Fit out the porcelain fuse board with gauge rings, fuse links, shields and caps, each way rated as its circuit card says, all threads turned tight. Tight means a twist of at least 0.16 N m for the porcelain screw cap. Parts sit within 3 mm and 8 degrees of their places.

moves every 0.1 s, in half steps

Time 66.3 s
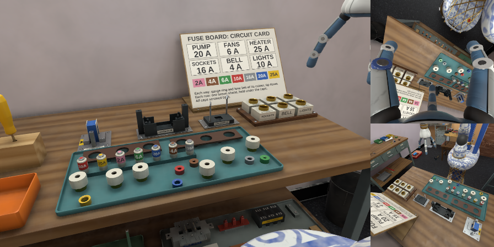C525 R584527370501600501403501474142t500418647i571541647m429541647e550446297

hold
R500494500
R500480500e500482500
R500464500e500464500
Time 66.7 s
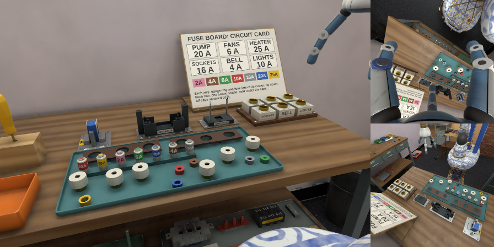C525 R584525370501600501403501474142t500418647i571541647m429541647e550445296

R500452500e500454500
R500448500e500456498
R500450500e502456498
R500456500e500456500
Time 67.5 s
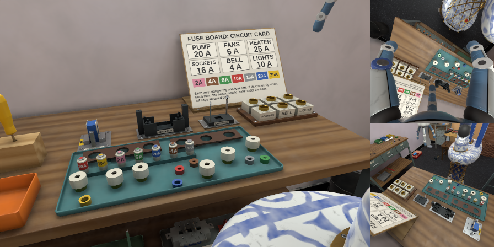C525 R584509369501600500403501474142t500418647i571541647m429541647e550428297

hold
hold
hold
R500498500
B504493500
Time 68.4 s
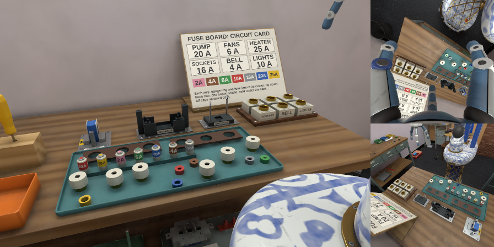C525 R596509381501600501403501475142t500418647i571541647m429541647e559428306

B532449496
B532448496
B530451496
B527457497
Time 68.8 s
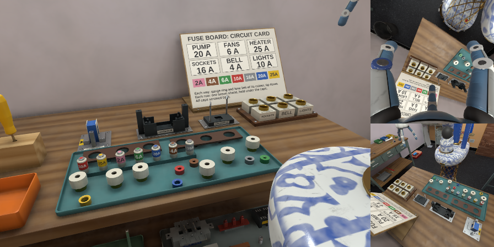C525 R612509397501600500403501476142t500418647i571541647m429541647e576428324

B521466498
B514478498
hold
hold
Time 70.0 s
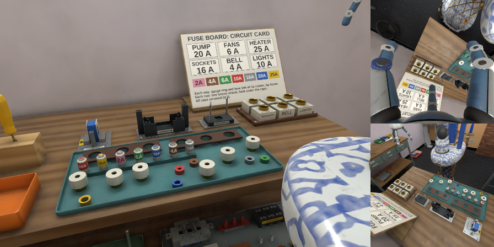C525 R618510404501600500403501474142t500420647i569540647m431540647e585428332

R428528481498484500500t500512500i490494500m510494500
R411536479500478500500t500511500i491495500m509494500
R402540475500476500500t500508500i491495500m509495500
R398540474500476502500t500506500i491495500m509495500
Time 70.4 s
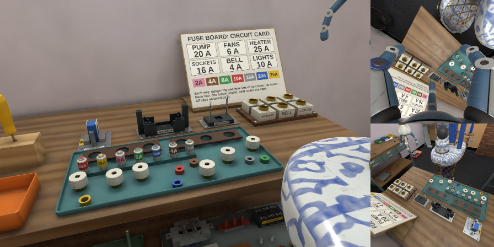C525 R602517400501600500407501462120t500432647i559534647m441534647e585427325

R398540474500476502500t500505500i491495500m509495500
R400538475500476502500t500505500i491495500m509495500
R400540475500476500500t500506500i491494500m509495500
R398540476500476500500t500507500i491494500m509494500
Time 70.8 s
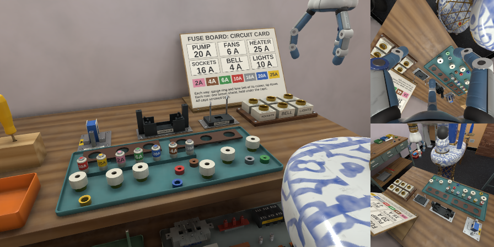C525 R577526395501600500417501445096t500440647i547527647m453527647e584427322

R400540475500476502500t500508500i490494500m510494500
R400540473498476502500t500508500i490494500m510494500
R398540474498476502500t500508500i490494500m510494500
R398540476500476502500t500508500i489494500m511494500
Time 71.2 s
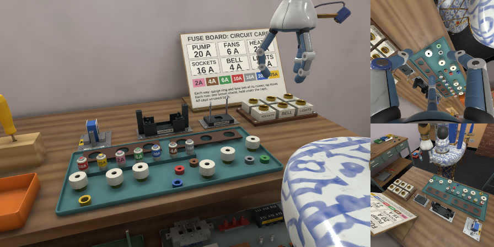C525 R559534390501600500426501433075t500448647i537521647m463521647e580427324

R398540476500476502500t500509500i489494500m511494500
R398540476500476502500t500512500i489494500m511494500
R396540476498478502500t500512500i495497500m505497500
R396542476498478502500t500513499i495497499m505497499
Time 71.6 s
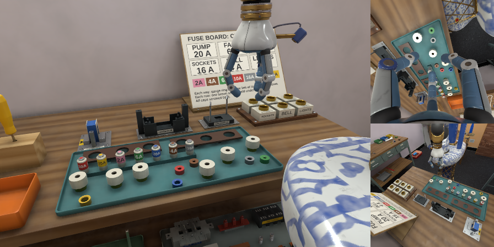C525 R535544384501600500440500420048t500463647i525514647m474515647e571429330

R398542476500480502500t500513499i496498499m504498499
R400544475501482504500t500504499i493496498m507496498e435522523
R401546477501482504500t500511496i481489492m518489492
R403552479500478502500t500503500i499500500m501500500
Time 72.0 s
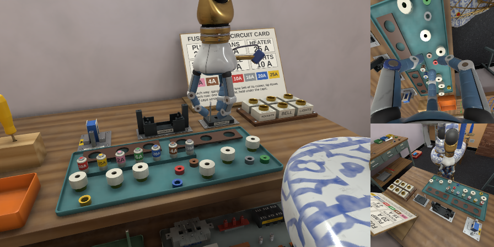C525 R514553379501600500452501412023t500474645i514508643m485508643e557433336

R407560480498476502500t500507499i494497498m506497498
R412566481498474502500t500514495i488493493m513493493
R429568485500472502500t500499501i506503502m494503502
R451568491500472502500i509505504m491505504
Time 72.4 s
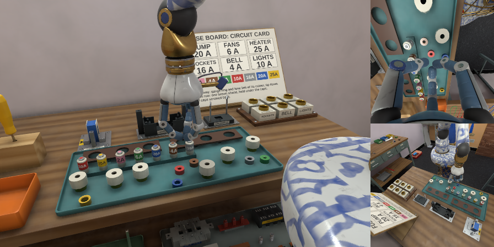C525 R497567375501600500470500405014t500481644i511506642m489507642e542442342

R472556496501480504500
R490540500501488504500
R498522500500494502500
R500510502
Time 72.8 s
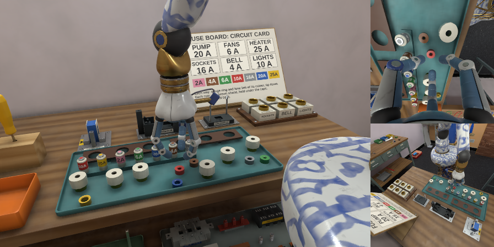C525 R495575375500600500478500402033t500475646i521512647m479512647e537447346

hold
hold
hold
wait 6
R500520502
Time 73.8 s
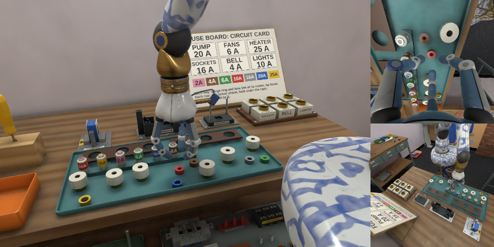C525 R495575375500600500478500402034t500475646i521512647m479512647e537448346

R499542504
R499550504
R498542502t500502500i497499500m503498500e477526509
R500532500t500504500i495497500m505497500e482518504
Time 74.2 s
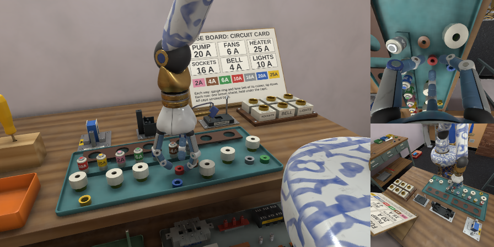C525 R495584376500600500478500402033t500475646i521512647m479512647e532453349

R500522498
R500510498t500504501i495497500m505497500
Rt500504501i495497500m505497500
R500500500t500504500i495497500m505497500
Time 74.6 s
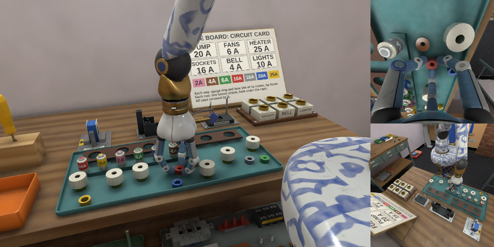C525 R495587376500600500478500402023t500479647i516509647m484509647e531455350

Rt500506500i499500500m501500500
Rt500505498i494497497m506497497
R500496500t500509496i488493493m512493493
R502486500t500512494i483490490m517490490
R502466502500502500500
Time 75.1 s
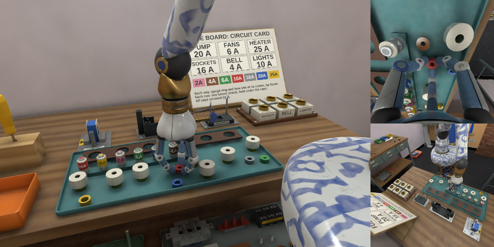C525 R495586376500600500478500402019t500482647i514509647m485509647e531454349

R507444505500506500500t500511494
R522422516500512500500
R539412528500518500500
R559422544500520500500
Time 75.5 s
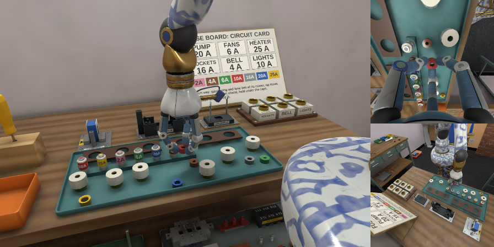C525 R499571379499600500470500405018t500482646i514508647m486508647e541445346

R572438557500518498500
R582458565500516498500e546478506
R587472568500514498500e541484511
R591484568500512500500e537492520
